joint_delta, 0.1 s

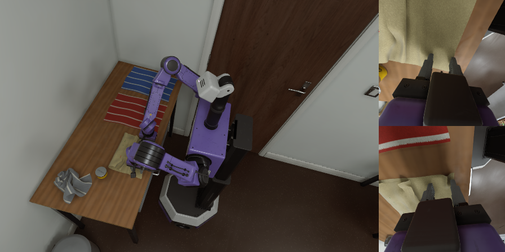R joints 126 6 47 115 102 52 -18, 368 -12 138, 0 0 -100, -100 2 0, 42. L joints 143 13 20 129 -43 -33 -26, 377 168 138, 0 0 -100, -100 2 0, 42. Torso joints 728. Base. Camera 153 651 1365, 0 -58 -82, -97 -19 14

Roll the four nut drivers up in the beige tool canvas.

R499497499504497495509500 L499494499505495509503500 B500500500
